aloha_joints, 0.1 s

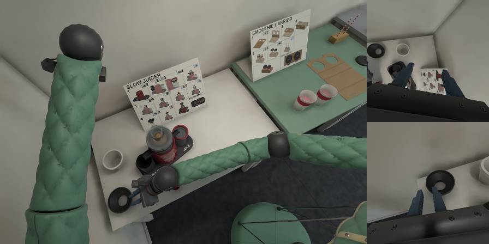R joints 43 -9 -69 79 -141 48 0, 665 503 147, 22 76 -61, 96 -29 -2, 22. L joints 85 45 -68 88 -119 97 -89, 952 371 512, 37 21 -90, 79 -58 19, 67. Torso joints 797. Base. Camera 454 347 972, 40 -25 -88, -61 -79 -5
[1.475, 0.793, -1.190, 1.527, -2.080, 1.698, -1.554, 0.61, 0.757, -0.150, -1.212, 1.378, -2.461, 0.845, -0.005, 0.20, 0.797, 0.000, 0.000, 0.000]

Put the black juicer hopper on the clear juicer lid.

[1.475, 0.793, -1.190, 1.528, -2.080, 1.699, -1.554, 0.61, 0.749, -0.205, -1.243, 1.257, -2.435, 0.749, -0.085, 0.20, 0.797, 0.000, 0.000, 0.000]
